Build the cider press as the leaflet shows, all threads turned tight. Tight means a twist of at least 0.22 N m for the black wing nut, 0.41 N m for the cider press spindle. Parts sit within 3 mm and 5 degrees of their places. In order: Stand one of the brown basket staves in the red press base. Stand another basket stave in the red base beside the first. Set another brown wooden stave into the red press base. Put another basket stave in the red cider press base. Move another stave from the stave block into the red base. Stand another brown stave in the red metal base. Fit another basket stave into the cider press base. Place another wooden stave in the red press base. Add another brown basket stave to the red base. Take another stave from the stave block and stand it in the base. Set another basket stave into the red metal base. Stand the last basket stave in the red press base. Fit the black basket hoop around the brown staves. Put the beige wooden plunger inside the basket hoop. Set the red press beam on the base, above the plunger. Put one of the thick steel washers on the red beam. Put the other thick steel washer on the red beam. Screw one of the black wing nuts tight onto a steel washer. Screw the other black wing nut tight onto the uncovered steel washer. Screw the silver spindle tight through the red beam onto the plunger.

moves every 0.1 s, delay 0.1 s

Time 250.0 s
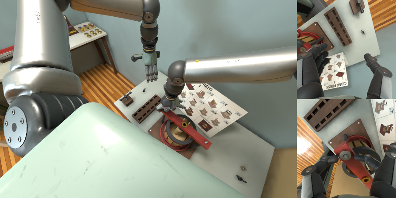C558 R528635316501600501597498525037t500472629i523602630m500526631r477603629e584526283 L503606364500600500478500598095t500557645i523444647m500444647r477444647e434515344

R511476495500503500500
R522482491500508500500
R538492488500515500500t500499500
R551502484500520501500
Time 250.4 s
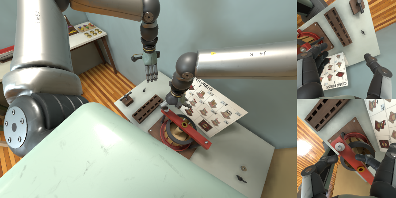C558 R535626314502600501598498517039t500471629i523602629m500528631r477603629e589521279 L503606364501600500478500598095t500557645i523444647m500444647r477444647e434515344

R556509482499519501500
R556512482499517500500
R556513482500517500500
R554512483501516500500e535506468
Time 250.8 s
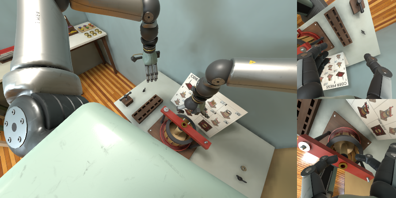C558 R559630308501600500599499489040t500471629i523602629m500528631r477603629e607523268 L503606364500600500478500598095t500557645i523444647m500444647r477444647e433515344

R554513482500516500500
R555513482500516500500
R556514483500517500500
R554515483500517500500
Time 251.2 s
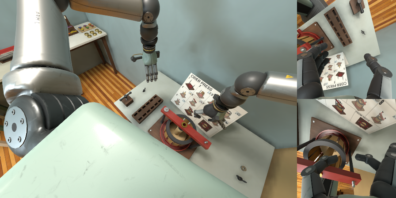C558 R583636301500600500594500465040t500471629i523602629m500528631r477603629e623527253 L503606364501600500478500598095t500557645i523444647m500444647r477444647e433515345

R553518483500519500500
R552521485500520500500
R549526485500519500500
R543530487500516500500
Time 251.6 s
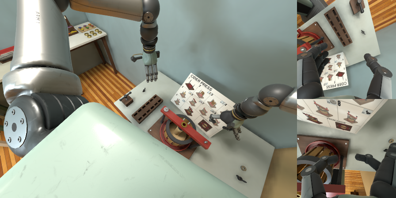C558 R606645294500600500580500440040t500471629i523602629m500528631r477603629e633533238 L503606364500600500478500598095t500557645i523444647m500444647r477444647e433515345

R529529491501512500500e507525488
R516526495501509499500e504523495
R505515497
R500504499
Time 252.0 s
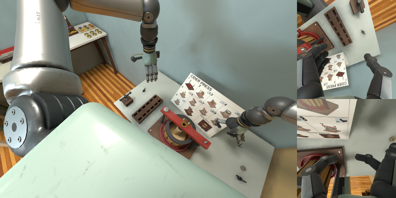C558 R617658291500600500569500427040t500471629i523602629m500528631r477603629e636543231 L503607364500600500478500598095t500557645i523444647m500444647r477444647e433515345

hold
R499499499500500500500
hold
B499501499
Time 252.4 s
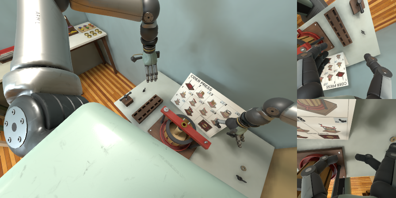C558 R618658291500600500569500427040t500471629i523602629m500528631r477603629e636544231 L503607364500600500478500598095t500557645i523444647m500444647r477444647e433515345

R499499499 B495505489
B487512473
B478521455
B473526445
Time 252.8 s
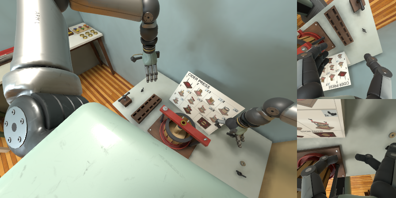C558 R617658290499600500569500427040t500471629i523602629m500528631r477603629e636544233 L502607363500600500478500598095t500557645i523444647m500444647r477444647e431515343

B472527443
B476523450
B483516464
B492508482
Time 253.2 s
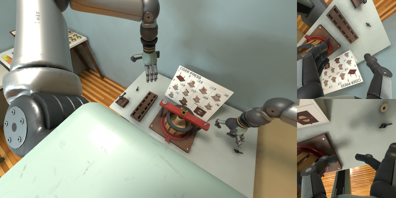C557 R618657291500600501569500427040t500471629i523602629m500528631r477603629e638544232 L503606364501600501478499598095t500557645i523444647m500444647r477444647e434515346

hold
hold
hold
hold
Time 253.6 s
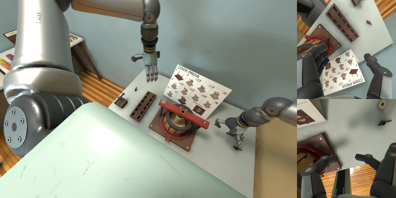C558 R617658291500600500569500427040t500471629i523602629m500528631r477603629e635544231 L503607364500600500478500598095t500557645i523444647m500444647r477444647e433515344

hold
hold
hold
hold
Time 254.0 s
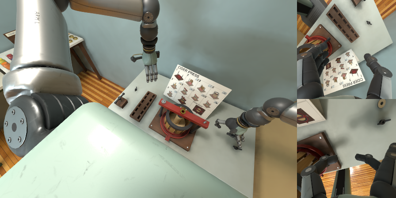C558 R618657291500600500569500427040t500471629i523602629m500528631r477603629e637544231 L503606364501600500478500598095t500557645i523444647m500444647r477444647e433515345

hold
R514500497
R530502495
R544511495
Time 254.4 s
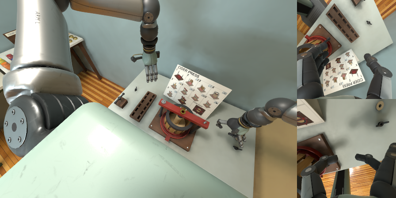C558 R622658290500600500569500427040t500471629i523602629m500528631r477603629e637544230 L503607364500600500478500598095t500557645i523444647m500444647r477444647e433515344

R553520495e503518495
R557525494
R558526493
R557529494
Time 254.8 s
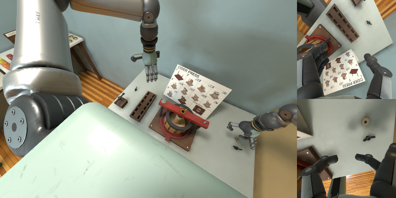C558 R645667288500600499569500427040t500471629i523602629m500528631r477603629e637549227 L503606364500600500478500598095t500557645i523444647m500444647r477444647e433515345

R552532495
R542537496
R532541496
R518536498
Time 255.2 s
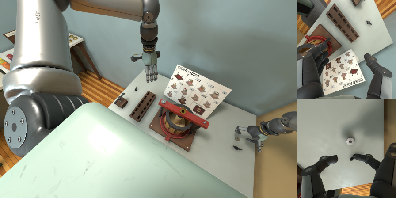C558 R666683286499600499569500427040t500471629i523602629m500528631r477603629e634560234 L503606364500600500478500598095t500557645i523444647m500444647r477444647e433515345

R506526499
R500514500
R498504499
R498500499
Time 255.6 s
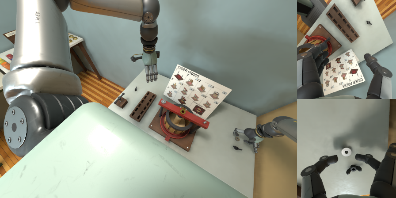C558 R669692285500600500569500427040t500471629i523602629m500528631r477603629e629571240 L502606364500600500478500598095t500557645i523444647m500444647r477444647e433515345

hold
R499499500
hold
R499500499
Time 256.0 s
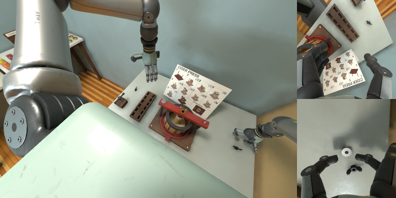C558 R669693286500600500569500427040t500471629i523602629m500528631r477603629e629572241 L503606364500600500478500598095t500557645i523444647m500444647r477444647e433515345

R499506497
R500512496
R500513497
R499512498
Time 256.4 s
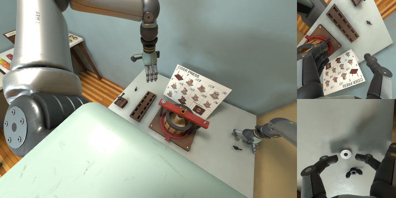C558 R669696285500600500569500427040t500471629i523602629m500528631r477603629e628574242 L503606364500600500478500598095t500557645i523444647m500444647r477444647e433515345

R499507499501500500500
R499501499
hold
Rt500502500m500498500
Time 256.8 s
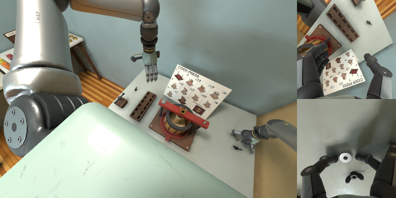C558 R669699285500600500569500427040t500471629i523602629m500528631r477603629e626578243 L503606364500600500478500598095t500557645i523444647m500444647r477444647e433515345

Rt500506500m500495500
Rm500495500
Rm500495500
Rm500495500
Rt500502500m500495500
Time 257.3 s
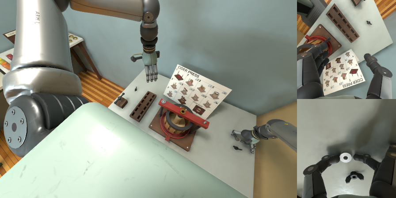C558 R669699285500600500569500427030t500476629i523602629m500523631r477603629e626578243 L503606364500600500478500598095t500557645i523444647m500444647r477444647e433515345

Rt500502500m500495500
Rt500503500m500495500
Rt500500499m500498498
Rt500501498i500497502m500496497r500497503
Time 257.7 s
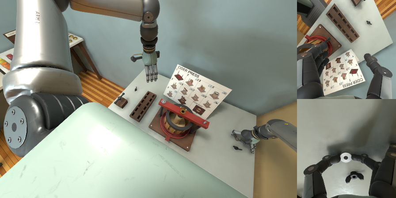C558 R669699285500600500569500427024t500477629i523602629m500519632r477603629e626578243 L503606364500600500478500598095t500557645i523444647m500444647r477444647e433515345

Ri500494505r500494505
Rt500503499i500494505m500495499r500493506
Ri500494505r500494505
Ri500494505r500494504
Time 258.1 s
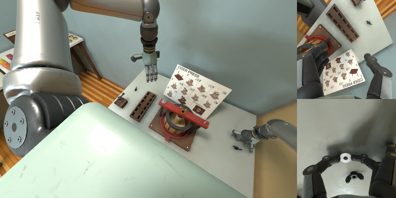C558 R669699285500600500569500427024t500476629i523597634m500518630r477597634e626578243 L503606364500600500478500598095t500557645i523444647m500444647r477444647e433515345

Rt500504499i500494505
R499499499t500504498i500495503r500496503
R498495499i500497502r500493504
R498491499i500497502m500495498r500493504
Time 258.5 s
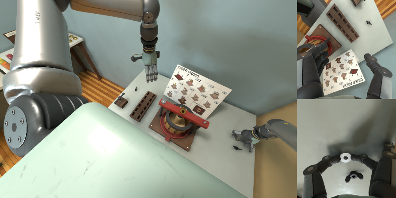C558 R670699285500600500569500427023t500477629i523593637m500518631r477594636e626578243 L503606364500600500478500598095t500557645i523444647m500444647r477444647e433515345

R499488499t500503499i500495503m500496498r500495503
R499485498500499500500t500502499i500497502m500497498r500497502
R496474499500495500500i500499501r500501500
R491463499500492500500i500499500r500501499
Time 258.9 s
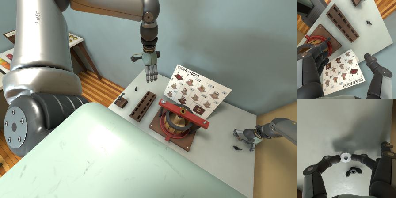C558 R669693285500600500570500428023t500477629i523589639m500518631r477587641e629573240 L503606364500600500478500598095t500557645i523444647m500444647r477444647e433515345

R482454500500489500500i500501499r500503498
R472450500500487500500i500502498
R463451501500485501500i500502499m500497499
R458456501500483501500
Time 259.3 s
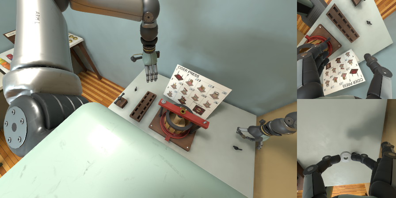C558 R660674285501600501581500442023t500477629i523590638m500518631r477589639e636556231 L502606364500600500478500598095t500557645i523444647m500444647r477444647e433515345

R454460502499482500500
R451463502499483500500t500504499i500498501m500495498r500499500
R449466503500484501500r500498501
R448468503500484501500i500497501m500494498r500496502
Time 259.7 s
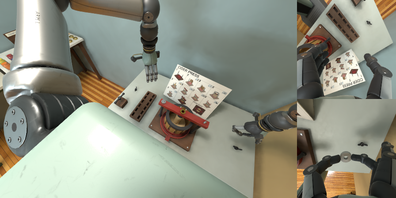C558 R640657287501600501593500464023t500477629i523590639m500518631r477589639e638543224 L503606364500600500478500598095t500557645i523444647m500444647r477444647e433515345

R448471502499485500500i500496502r500496503
R447471502499486500500i500495503r500495503e494482514
R446470503500486501500r500497502e493481515
R446470504500485501500m500494497e491480518
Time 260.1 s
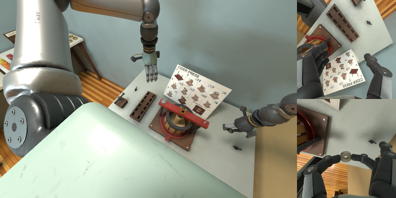C558 R618644288501600500599499486023t500477629i523585641m500518631r477585642e637536226 L503607364500600500478500598095t500557645i523444647m500444647r477444647e433515345

R446471503499485500500t500504498e489482523
R447472502499486500500i500499501r500499500e487483525
R448473502500485500500i500499500
R452477502500484501500t500503499i500501499m500495498r500502499
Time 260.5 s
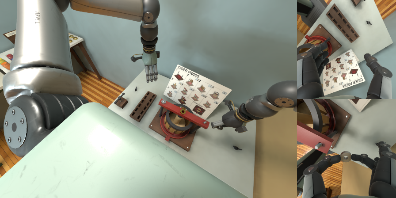C558 R595632290501600500600499508023t500477629i523584643m500518631r477583643e633527234 L503607364500600500478500598095t500557645i523444647m500444647r477444647e433515345

R465490501499488501500i500504498m500496498r500504498
R482503501500494500500i500506497r500505497
R492506500i500505497r500505497
R497504499500500501500i500503498
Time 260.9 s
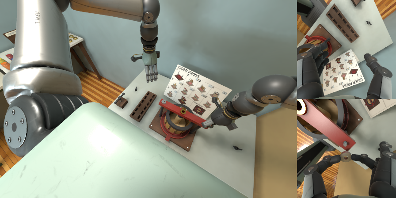C558 R582629291501600500597499523023t500477629i523588640m500518631r477587640e628523242 L503606364500600500478500598095t500557645i523444647m500444647r477444647e434515345

hold
hold
hold
hold
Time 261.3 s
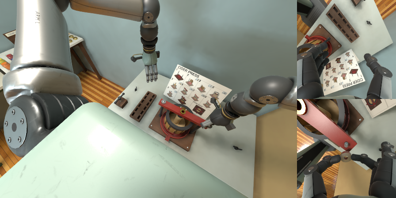C558 R581630291500600500597500523023t500477629i523590639m500518631r477589639e628524243 L503606364500600500478500598095t500557645i523444647m500444647r477444647e433515345

hold
hold
hold
R500499499
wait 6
R498500506500500498500
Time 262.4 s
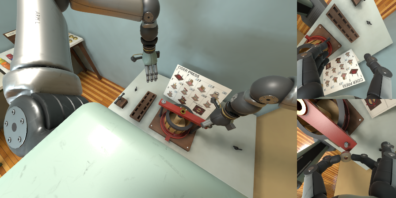C558 R582630291500600500597500522023t500477629i523590639m500518631r477590639e628524243 L503606364500600500478500598095t500557645i523444647m500444647r477444647e433515345

R497500512501500497500
R497501514501500497500
R498502511500500498500
R499503506500500498500
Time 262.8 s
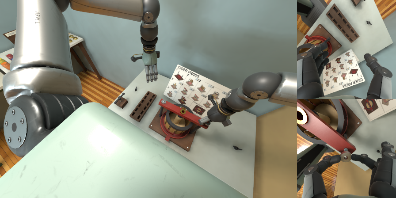C558 R581630296503600501597497523023t500477629i523590639m500518631r477590639e625524248 L503607364500600500478500598095t500557645i523444647m500444647r477444647e433515345

R500505500
R500506498
R500506498
R500507499
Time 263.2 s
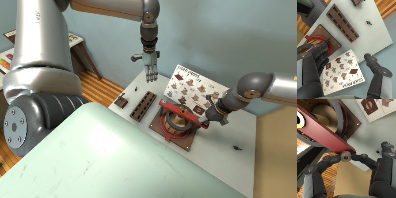C558 R580633297505600501597495522023t500477629i523590639m500518631r477590639e624525251 L503606364500600500478500598095t500557645i523444647m500444647r477444647e433515345

R500509499t500502499m500497498
R500506499t500501500m500499500
Rt500499500m500501500
hold
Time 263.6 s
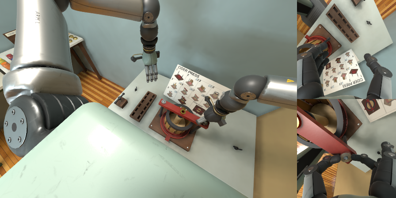C558 R581636297505600501597495522023t500477629i523590639m500518631r477590639e624527252 L503607364500600500478500598095t500557645i523444647m500444647r477444647e433515344

Rt500498500m500502500
Rt500497500i500505497m500505500r500505497
Rt500494500i500509494m500507500r500509494
Rt500496499i500509493m500506499r500510493
Ri500507494r500507494
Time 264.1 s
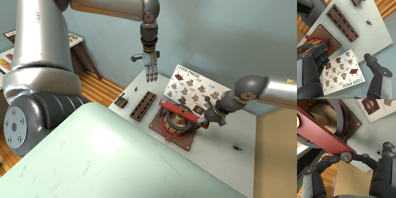C558 R581636297505600501597495522030t500474629i523594636m500523631r477594636e624527252 L503606364500600500478500598095t500557645i523444647m500444647r477444647e433515345

Rr500504496
Rr500503497
Rt500500501r500502498
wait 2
R500488499i500504496r500505496 L492505507500494500500t500496500i500503500m500503500r500502500
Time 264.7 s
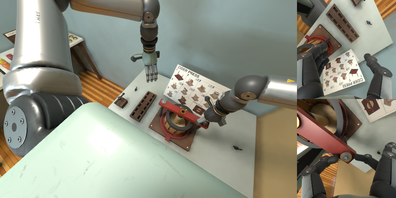C558 R581636297505600501597495522037t500472629i523598633m500526631r477598633e624527252 L503606364500600500478500598095t500557645i523444647m500444647r477444647e433515345

R500476499 L484513516500487500500t500492500i500507500m500506500r500506500
R503471498500500501500e500480489 L478525523500483500500t500489500i500510500m500509500r500509500
R508471497e503482485 L474535527500482500500t500491500i500511500m500511500r500511500
R520468495500500501500r500502498e508484475 L472542530500481500500t500493500i500512500m500511500r500511500
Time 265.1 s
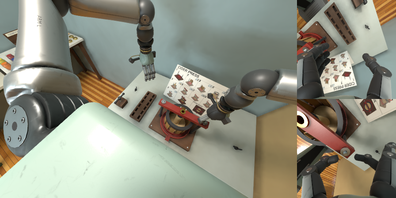C558 R581628297504600501597496522036t500472629i523598633m500526631r477601631e624522249 L497612370500600500463500593084t500551645i523450647m500449647r477449647e430519346

R533467493i500504496 L473542529501481500500i500512500m500511500r500511500
R543470491500500502500 L474540528501482500500t500495500i500512500m500512500r500511500
R547474490r500503498 L473540529501482500500t500494500i500512500m500512500r500511500e499529506
R548478490499500502500e504486470 L474542529501482500500t500492500i500510500m500511500r500512500e501531506
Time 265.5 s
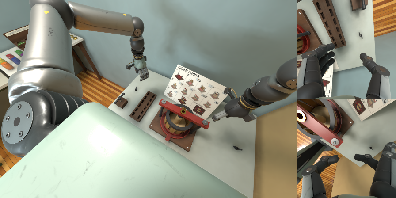C558 R594614295502600501597498523036t500472629i523598633m500526631r477601631e629516234 L486631383500600500438500579064t500545645i523464647m500463647r477462647e427530347

R546481492i500504496r500502498e501485475 L474545528501481500500t500491500i500505500m500505500r500506500e503534505
R536489494500500501500 L477546525501481500500t500489500i500504500m500505500r500505500e507535505
R525497495 L479549521500481500500t500492500i500501500m500501500r500501500e512533506
R514500496 L484552516500481500500t500490497i500507498m500508498r500508498e517532504
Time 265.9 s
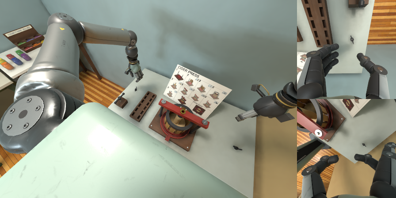C558 R613606292500600500597500523036t500472629i523597634m500526631r477603629e631512222 L475650396500600500419500558046t500536646i523472647m500472647r477472647e427544350

L488553513501481500500t500498500i500501500m500501500r500502500e520534504
Ri500504497 L491553508501482500500t500497500e521536502
L495547504501484500500t500489497i500504499m500504499r500504499e521534500
L498535501501489500500t500498500i500499500m500499500r500499500e517527498
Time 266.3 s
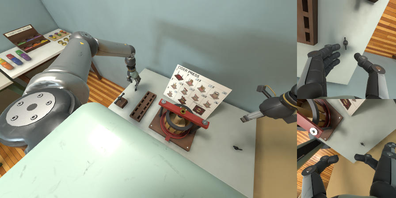C558 R617607291500600500597500523036t500472629i523597634m500526631r477603629e631513220 L469674402500600499406500533037t500530645i523475646m500475647r477475647e435559351

Ri500504496 L500524499501494499500e513519499
L501511499i500497501
Ri500504497 L501503498
Ri500503498 L500500499
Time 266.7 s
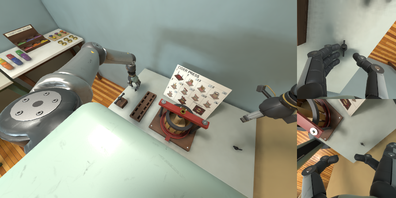C558 R617607291500600500597500523036t500472629i523599632m500526631r477603629e631513220 L469686403500600500402500522034t500526645i523475646m500475646r477475647e440567351

Ri500504497
Ri500501499
hold
hold
hold
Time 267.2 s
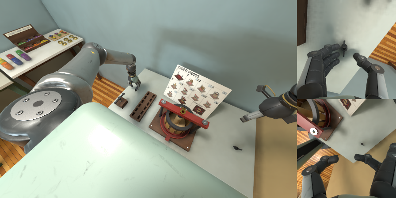C558 R617607291500600500597500523036t500472629i523602629m500526631r477603629e631513221 L469687403500600500403500522035t500527645i523474647m500475646r477475647e440567351

L500498498
hold
L500498498
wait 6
L503506497
L505513495
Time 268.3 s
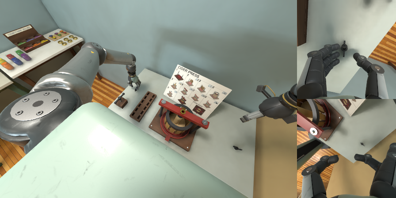C558 R617607291500600500597500523036t500472629i523602629m500526631r477603629e631513221 L469687403500600500402500522035t500527645i523474647m500475646r477475647e439567351

L504515495
L502515497
L501514498
L500512498
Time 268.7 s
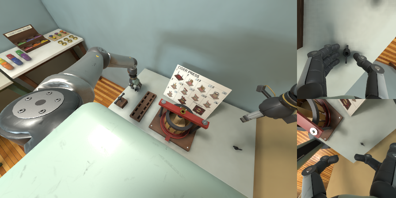C558 R617607291500600500597500523036t500472629i523602629m500526631r477603629e631513221 L470694402500600500402500522035t500527645i523474647m500475646r477475647e443571350

L500507499
hold
Lr500499500
Lm500499500
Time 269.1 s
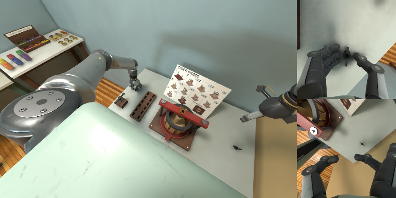C557 R617607291500600500597500523036t500472629i523602629m500526631r477603629e631513221 L471696402500600500402500522035t500527645i523475646m500475646r477475647e445574350

L499503499
L499501499i500499501
L499500498t500499500i500501500m500501500r500501500
L499499498t500496500i500504500m500504500r500504500
